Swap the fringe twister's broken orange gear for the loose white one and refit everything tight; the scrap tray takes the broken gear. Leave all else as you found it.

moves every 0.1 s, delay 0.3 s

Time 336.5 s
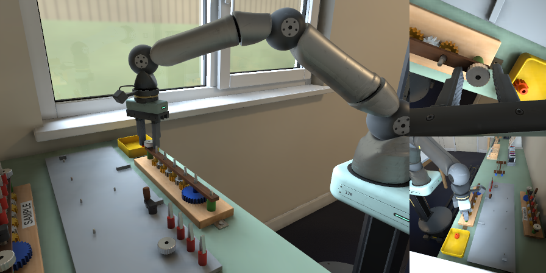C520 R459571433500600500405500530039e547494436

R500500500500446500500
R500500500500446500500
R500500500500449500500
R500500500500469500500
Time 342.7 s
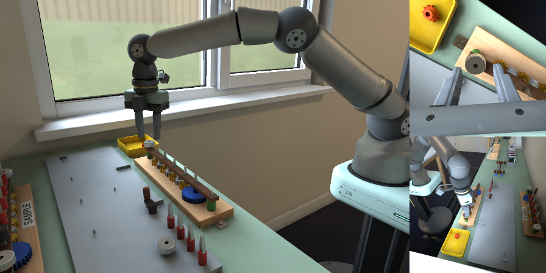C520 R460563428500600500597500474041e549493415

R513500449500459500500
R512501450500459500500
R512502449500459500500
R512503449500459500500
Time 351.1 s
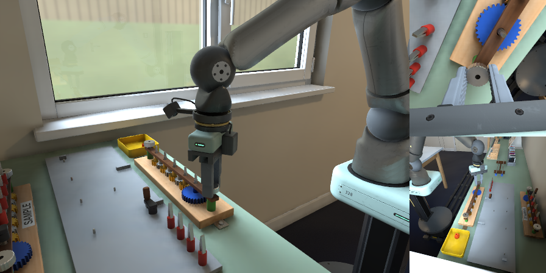C520 R501570369500600500557500582028e578474397

R499502501500556500500
R499502501500556500500
R499502501500555500500
R499502501500551500510
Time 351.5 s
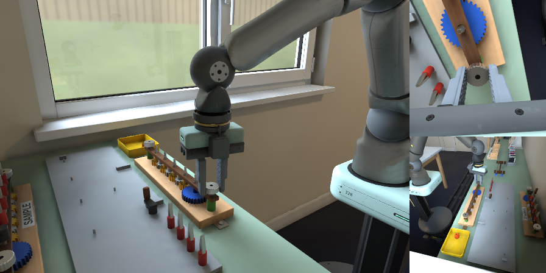C520 R501570369500600500599500513028e580475392

R499502501500532500500
R500501500500508500500
R501500499500479500500
R500500500500456500500
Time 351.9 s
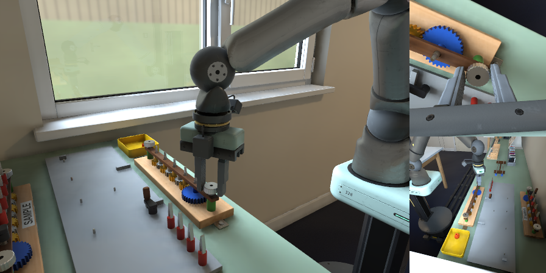C520 R501571369500600500580500440038e582477387

R500499500500447500500
R500499500500445500500
R500500500500445500500
R500500500500446500500
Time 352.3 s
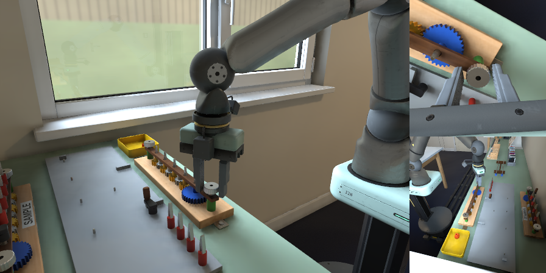C520 R501571369500600500597500477038e581476390

R500500499500446500500
R500500500500446500500
R500500500500446500500
R500500500500445500500
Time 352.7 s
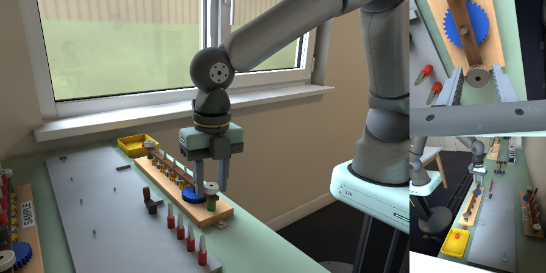C520 R501571369500600500582500557038e578474396

R500500500500445500500
R500500500500446500500
R500500500500446500500
R500500500500446500500
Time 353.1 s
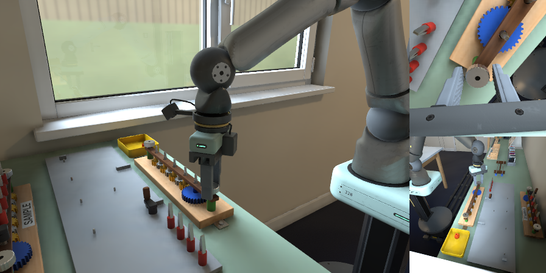C520 R501571369500600500512500599038e576473402

R500500500500446500500
R500500500500446500500
R500500500500445500500
R500500500500445500500
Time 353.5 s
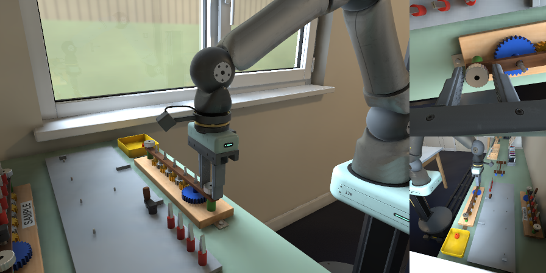C520 R501571369500600500435500576038e574473407

R500500500500446500500
R500500500500446500500
R500500500500446500500
R500500500500446500500
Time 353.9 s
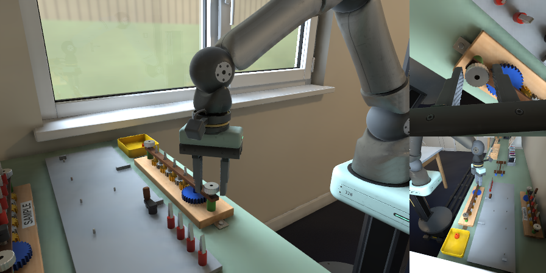C520 R501571369500600500400500503038e571474412

R500499500500446501500
R500500500500445501500
R500500500500445500500
R500500500500450500500
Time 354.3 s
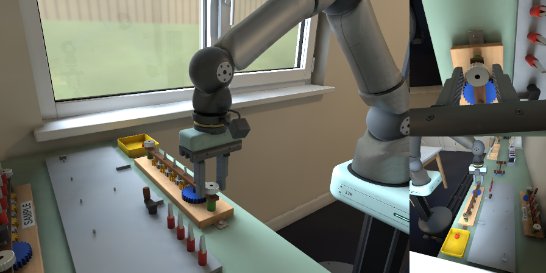C520 R501571369500600500430500428038e568475417

R500500500500469500500
R500500500500489500500
R500500500
hold
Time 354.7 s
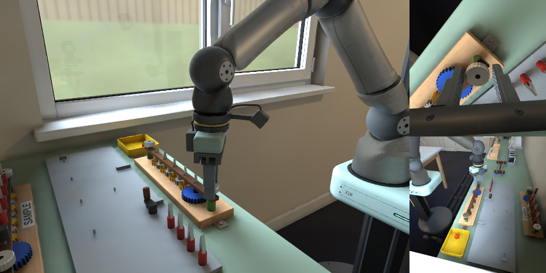C520 R501571369500600500499500400038e566476421

R500500500500501500462
hold
hold
hold
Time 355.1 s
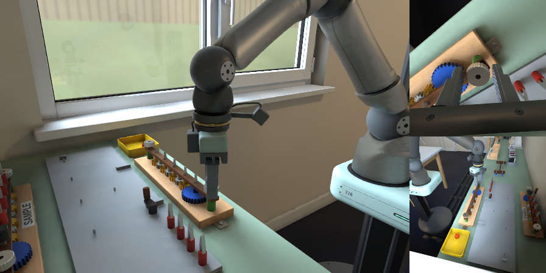C520 R501571369500600500504500400038e566476421

R500500501500504500500
R500500501500523500500
R500500501500543499500
R500500500500553499500
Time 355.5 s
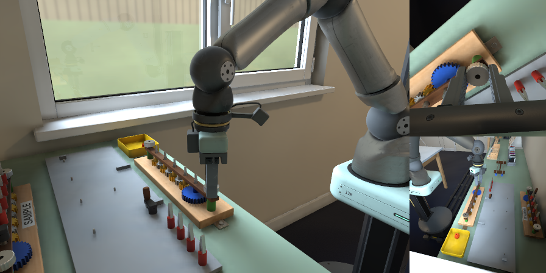C520 R501571369500600500503500400028e566476421

R500501500500555500500
R500501500500555500500
R500501500500554500500
R500501500500554500500
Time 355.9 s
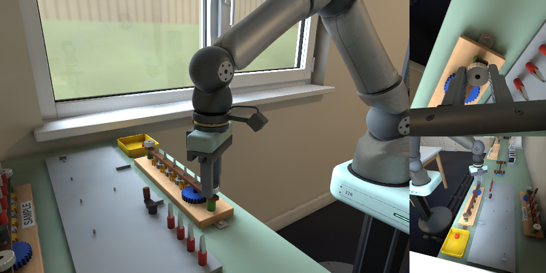C520 R501571369500600500442500419028e569475416

R499501500500555500500
R499501500500555500500
R499501500500554500500
R499501500500554500500
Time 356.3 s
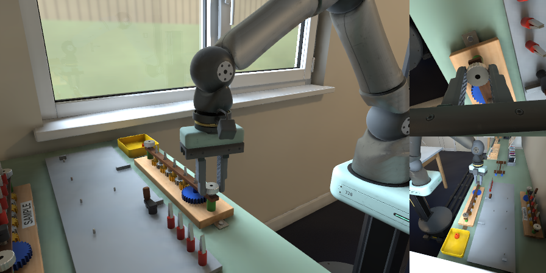C520 R501571369500600499401500489028e572474411

R499501500500555500500
R499501500500555500500
R499501500500554500500
R499501500500554500500
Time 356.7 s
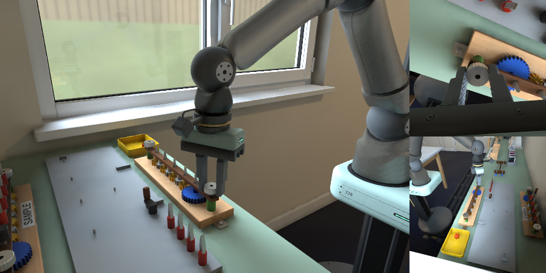C520 R501571369499600500425500566028e574473406

R499501500499555500500
R499501501499555500500
R499501501500554500500
R499501501500554500500
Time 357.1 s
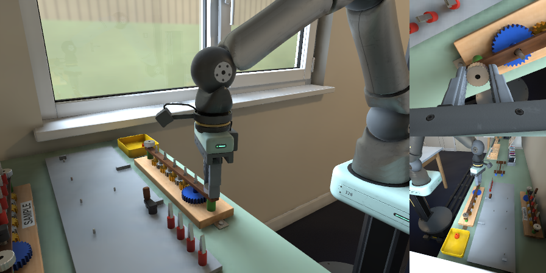C520 R501571369500600500498500600028e577473401

R499501501500555500500
R499501501500555500500
R499501501500555500500
R499501501500555500500
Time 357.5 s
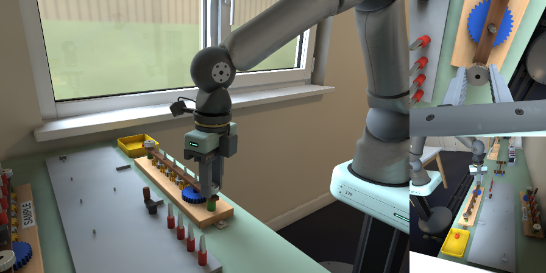C520 R501571369500600500573500568028e579474396

R499501501500554500500
R499501501500554500500
R499501501500551500510
R500501501500532500500
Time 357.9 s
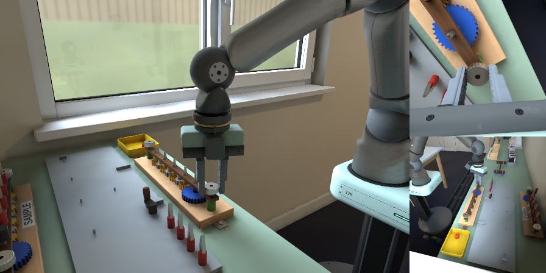C520 R501571369500600500600500491028e581476390

hold
R500500500
R499500500500496500500
R500500500500477500500
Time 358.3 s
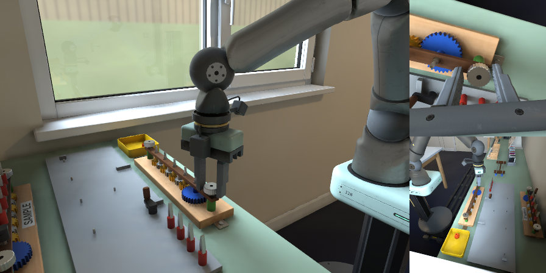C520 R501571369500600500578500437038e582477386

R500500500500456500500
R500500500500447500500
R500500500500445500500
R500500500500446500500
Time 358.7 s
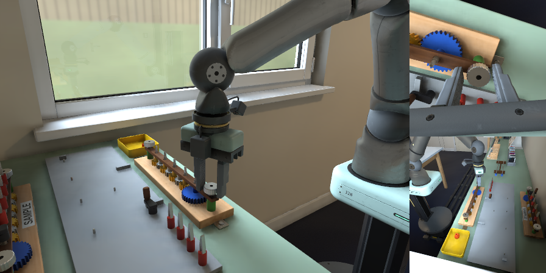C520 R501571369500600500594500467038e581476389

R500500500500446500500
R500500500500446500500
R500500500500446500500
R500500500500445500500
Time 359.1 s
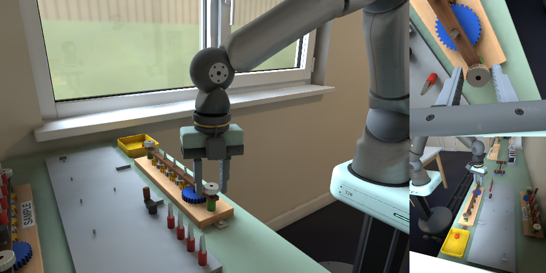C520 R501571369500600500592500539038e579475395

R500500500500445500500
R500500500500445500500
R500500500500446500500
R500500500500446500500
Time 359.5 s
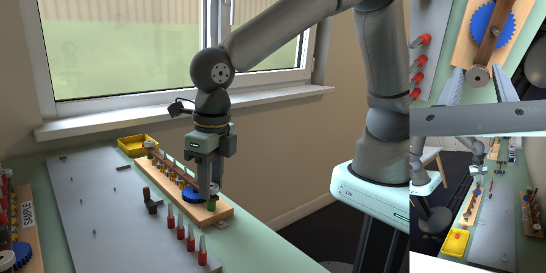C520 R501571369500600500533500594038e577474400

R500500500500446500500
R500500500500446500500
R500500500500446500500
R500500500500445500500
